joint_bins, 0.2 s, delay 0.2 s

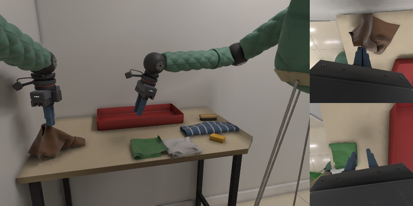R joints 60 17 -87 103 52 -72 14, 648 194 133, 16 30 -94, 95 -31 6, 30. L joints 62 67 -82 97 77 -74 78, 726 515 142, 0 0 -100, 73 -68 0, 1. Torso joints 864. Base. Camera -55 697 417, 73 -62 -28, -65 -76 0

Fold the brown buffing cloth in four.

128 128 128 128 128 128 128 70 128 128 128 128 128 128 128 0 128 128 128 128
